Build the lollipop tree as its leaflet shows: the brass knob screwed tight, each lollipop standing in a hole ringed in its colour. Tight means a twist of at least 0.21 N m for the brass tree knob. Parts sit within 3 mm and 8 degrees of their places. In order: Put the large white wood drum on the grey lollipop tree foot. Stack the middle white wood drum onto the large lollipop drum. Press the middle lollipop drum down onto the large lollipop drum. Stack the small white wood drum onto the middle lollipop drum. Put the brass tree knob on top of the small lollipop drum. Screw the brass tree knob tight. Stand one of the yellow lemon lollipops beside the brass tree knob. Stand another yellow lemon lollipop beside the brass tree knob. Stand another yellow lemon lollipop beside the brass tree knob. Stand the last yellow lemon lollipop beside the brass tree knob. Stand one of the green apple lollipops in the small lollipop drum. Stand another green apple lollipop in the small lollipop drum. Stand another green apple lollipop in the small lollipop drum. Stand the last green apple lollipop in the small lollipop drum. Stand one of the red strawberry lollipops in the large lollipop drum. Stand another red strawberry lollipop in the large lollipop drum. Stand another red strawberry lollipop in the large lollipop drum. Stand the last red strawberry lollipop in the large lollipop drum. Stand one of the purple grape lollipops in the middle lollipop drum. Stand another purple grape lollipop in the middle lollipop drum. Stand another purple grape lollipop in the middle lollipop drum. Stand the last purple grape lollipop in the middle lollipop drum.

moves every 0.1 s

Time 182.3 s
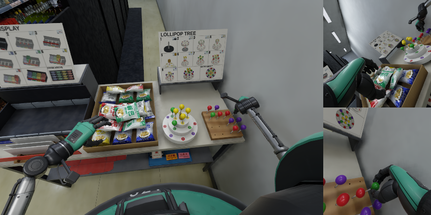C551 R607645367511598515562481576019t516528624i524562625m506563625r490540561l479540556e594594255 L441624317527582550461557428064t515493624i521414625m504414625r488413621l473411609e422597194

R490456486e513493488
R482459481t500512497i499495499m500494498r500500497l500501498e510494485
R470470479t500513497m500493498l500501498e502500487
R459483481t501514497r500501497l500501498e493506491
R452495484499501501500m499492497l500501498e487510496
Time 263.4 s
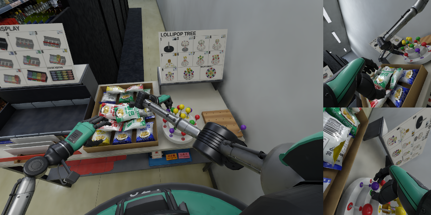C551 R509648366552584486529498596031t514524624i524570625m506570625r490542558l478540552e537589290 L441624317527582550461557428064t515493624i521414625m504414625r488413621l473411609e422597194

Rr501497504l500499503
Rr501498504l500500502
R500496500t500498500i500501500m500502500
R500486500r500500502
R501474500i500501500m500501500r500500502l501500502
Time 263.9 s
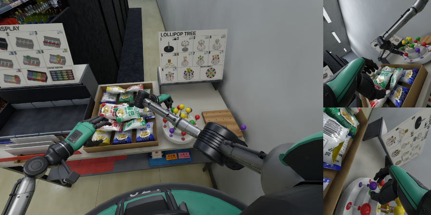C551 R509645366552584486529498596034t515522624i524571625m506572625r491539564l478540557e538589290 L441624317527582550461557428064t515493624i521414625m504414625r488413621l473411609e422597194

R506463503e514498507
R514463507501502500500
R527474513503506501500r499501501l500500501
R537488518505508503500
R544499521506509504500
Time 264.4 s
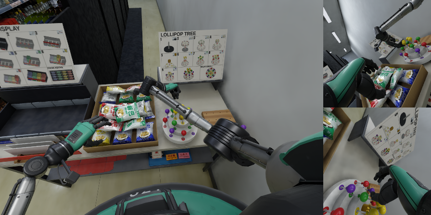C551 R519631371549586487535494593035t515522624i524572625m506572625r490540566l479540559e547589293 L441624317527582550461557428064t515493624i521414625m504414625r488413621l473411609e422597194

R548504521506509503500l500499501
R552507518505509503500
R553508511505508503500
R551507503505508503500
R548507495506510503500e533506487
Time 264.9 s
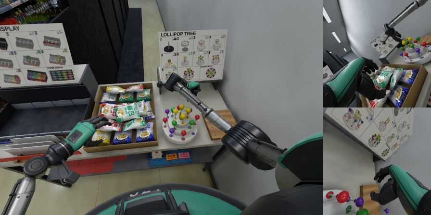C551 R545634378541590488550488586035t515522624i524572625m506572625r490540566l478539560e560590291 L441624317527582550461557428064t515493624i521414625m504414625r488413621l473411609e422597194

R545507488508512504500
R544507483509514505500
R544506477509514505500
R544507473508513505500
R545507471507512505500
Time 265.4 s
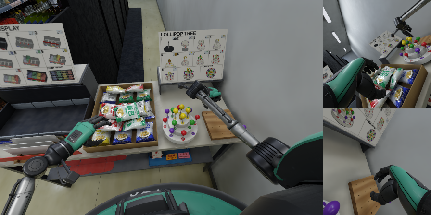C551 R569638368531595494570482569035t515522624i524572625m506572625r490540566l478539560e577594278 L441623317527582550461557428064t515493624i521414625m504414625r488413621l473411609e422597194

R546508471506512504500
R547508471507512504500
R547508471507512504500
R547508471507512504500
R545507472507511504500e523493468
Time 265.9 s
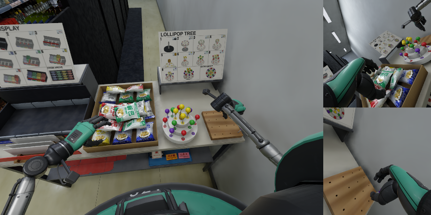C551 R593642353522598501584480550035t515522624i524572625m506572625r490540566l478539560e591594260 L441623317527582550461557428064t515493624i521414625m504414625r488413621l473411609e422597194

R543507473506511504500e520492470
R538506476505510503500e515493474
R527506482504507502500
R516505490503504501500
R507503496
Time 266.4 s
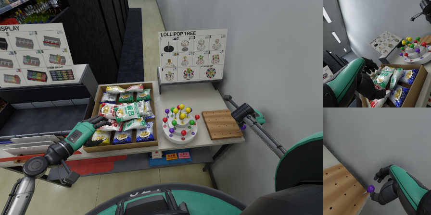C551 R609645343517598507592481536035t515522624i524572625m506572625r490540566l478539560e598591248 L441623317527582550461557428064t515493624i521414625m504414625r488413621l473411609e422597194

R502501499500501500500
hold
hold
R499509500
R498516500
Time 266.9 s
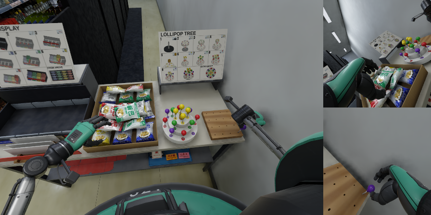C551 R610648343517598507592482535035t515522624i524572625m506572625r490540566l478539560e598592247 L441623317527582550461557428064t515493624i521414625m504414625r488413621l473411609e422597194

R499517500
R500512501t500502500i500497500m500498500
R500508500t500508500i500491500m500492500
R500504500t500511500i500488500m500488500
Rt500510500i500494500
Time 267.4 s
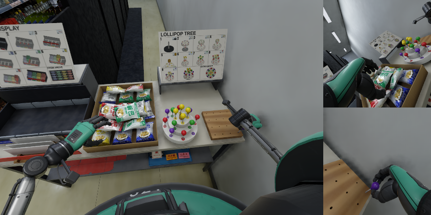C551 R610653343517598507592481535020t515528624i524563626m506564626r490540566l478539560e596593248 L441623317527582550461557428064t515493624i521414625m504414625r488413621l473411609e422597194

Rt500498500i500497500m500498500
Rt501504499i499497499m500499499r500500499l501500499
Rt501510497i499495498m500496498r500500497l501500497
R500499500t502516495i499494497m500495497
R500489500i499494498r500500497l501500497
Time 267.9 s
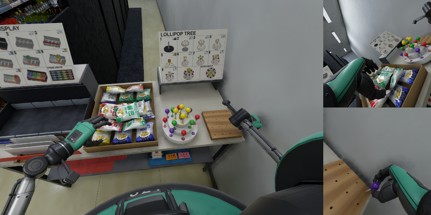C551 R610652343517598507592481535019t515529624i524563625m506563625r490540564l479539557e596593248 L441623317527582550461557428064t515493624i521414625m504414625r488413621l473411609e422597194

R499478500i499492498m500493497r500500497l501501497
R493473499500499500500t501513497
R485475499500497500500r500500497l500500498e506495499
R471483497499495500500r500501497l500500498e502498499
R459491496499493500500e496503499
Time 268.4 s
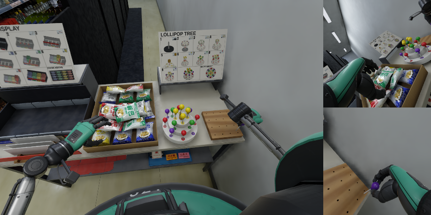C551 R601641342517598508590481540018t515529624i524562625m507563625r490540559l479540553e598591247 L441624317527582550461557428064t515493624i521414625m504414625r488413621l473411609e422597194

R451496495500491500500e491506499
R448496495500490500500t501515496m499494498r500501498l500501498e490507500
R446496495500490500500e489508502
R446496494500490501500e487509504
R446496494500490501500t502514496m500493498r500501499l500501499e485509505
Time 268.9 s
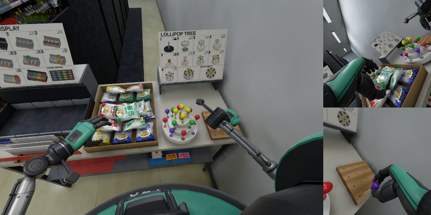C551 R573639339515598511581481555018t514529624i524562625m506563625r490541557l478541551e593595248 L441624317527582550461557428064t515493624i521414625m504414625r488413621l473411609e422597194

R447496495500490500500e484509507
R449496495500490500500
R454497496500491501500
R465499496499494501500
R478501498499496500500
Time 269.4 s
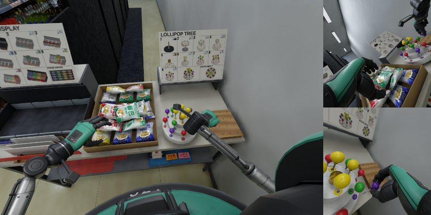C551 R550638337514598512572482566018t515529624i524562625m506563625r490542556l478541551e584600251 L441624317527582550461557428064t515493624i521414625m504414625r488413621l473411609e422597194

R490502499500498500500
hold
R500501500
hold
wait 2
R499500500
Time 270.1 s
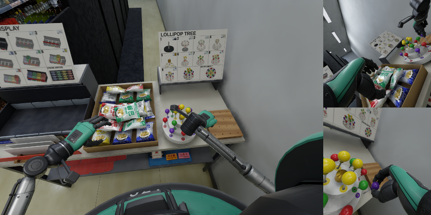C551 R548639337514598513572481567018t515529624i524562625m506563625r490542556l478541551e583601251 L441624317527582550461557428064t515493624i521414625m504414625r488413621l473411609e422597194

R497501500
R495501501500500499500
R494501501
R494501501500500499500
R494502501501500499500
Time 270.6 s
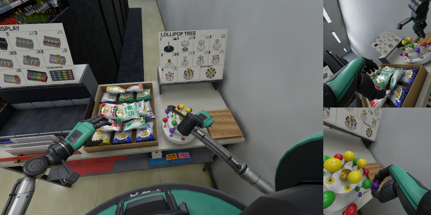C551 R546639338515598513571480567018t515529624i524562625m506563625r490542556l478541551e580601252 L441624317527582550461557428064t515493624i521414625m504414625r488413621l473411609e422597194

R494502501501500498500
R495502501
R496502501
R497503501
R498504501
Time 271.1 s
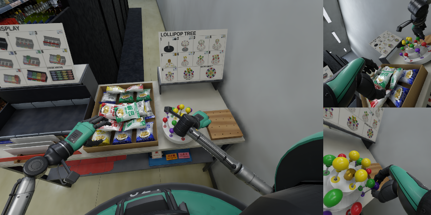C551 R544641338517598513571479567018t515529624i524562625m506563625r490542556l478541551e578602253 L441624317527582550461557428064t515493624i521414625m504414625r488413621l473411609e422597194

R499503500
R499503500
R500503500
R500503500500500499500
R500502500
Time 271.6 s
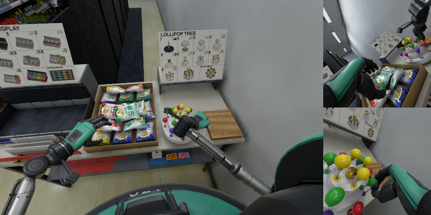C551 R543643338517598513571478567018t515529624i524562625m506563625r490542556l478541551e577602253 L441624317527582550461557428064t515493624i521414625m504414625r488413621l473411609e422597194

R500503500
R500504500
R500506500e502499502
R500506500
R500505500
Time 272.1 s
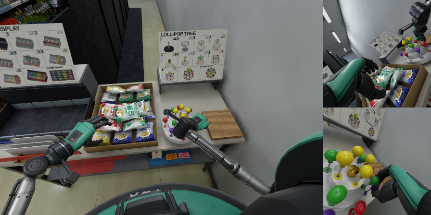C551 R543645338517598513571478567018t515529624i524562625m506563625r490542556l478541551e578602254 L441624317527582550461557428064t515493624i521414625m504414625r488413621l473411609e422597194

R500505499t502510498i499495499m500495499
R500504499t500502500i500499500m500499500
R500502500t500499500i500501500m500501500
Rt500499500i500501500m500502500
Rt500498500i500502500
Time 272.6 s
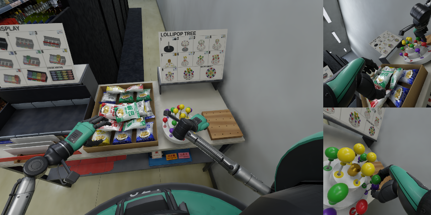C551 R543647338517598513571478567023t515527625i525564626m506565626r490542556l478541551e578602254 L441624317527582550461557428064t515493624i521414625m504414625r488413621l473411609e422597194

R500500500t500498500i500503500m500503500
Rt500495499i500507499m500506499r500499502l500499501
Rt500496500i499506500r500499504l501497503
Rt500498500i499504500l501498505
R500499500t500499500i499502500m500502500r500499506
R502490500t500494500i500507500m500507500
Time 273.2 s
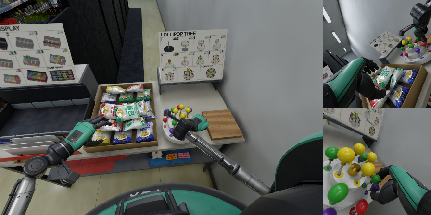C551 R543647338517598513571478567033t515523624i524571626m506571625r490541561l479539555e577602254 L441624317527582550461557428064t515493624i521414625m504414625r488413621l473411609e422597194

R506480500t500488500i500512500m500512500r500499505l500501503
R518470500t500488500i500512500m500512500r500500502
R529465501r500500502l500500502
R536461501l500500501
R538460501l500500501e529485498
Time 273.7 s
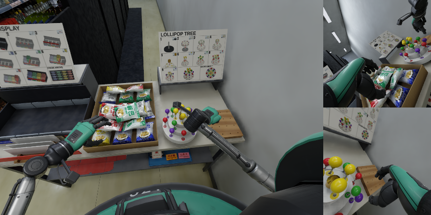C551 R554631338517598514571478567059t515510624i524584625m507584625r490540566l478540558e586599252 L441624317527582550461557428064t515493624i521414625m504414625r488413621l473411609e422597194

R537461500l500500501e528484498
R534463500e524485498
R527471500
R519479500
R510488501
